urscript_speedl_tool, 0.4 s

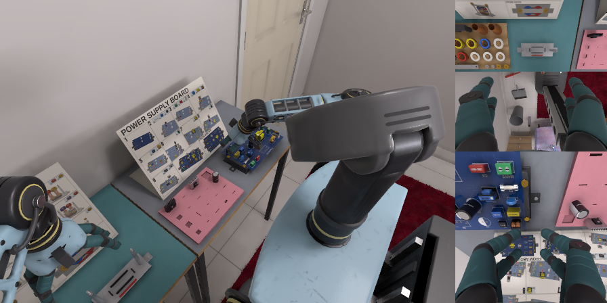R 24 697 681, -34 91 25, -61 -1 -80, 30, tips 18 -23 131, 19 23 131, -19 22 131, -19 -23 131. L -269 495 164, 0 100 0, 61 0 79, 112, tips 19 66 131, 19 -66 131, -19 -66 131, -19 66 131. Base. Camera 814, 1 73 68, 100 -2 0

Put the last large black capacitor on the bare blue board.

speedl(in_tool([0.005, 0.180, 0.030, 0.03, -0.01, -0.01]), a=5) # right
rq_move(187) # right
set_thumb([0.000, 0.000, 0.000]) # right
set_index([0.000, 0.000, 0.000]) # right
set_middle([0.000, 0.000, 0.000]) # right
set_ring([0.000, 0.000, 0.000]) # right
speedl(in_tool([0.000, -0.001, 0.000, 0.00, 0.00, 0.00]), a=5) # left
rq_move(0) # left
set_thumb([0.000, 0.000, 0.000]) # left
set_index([0.000, 0.000, 0.000]) # left
set_middle([0.000, 0.000, 0.000]) # left
set_ring([0.000, 0.000, 0.000]) # left
set_base([0.000, 0.000, 0.000])
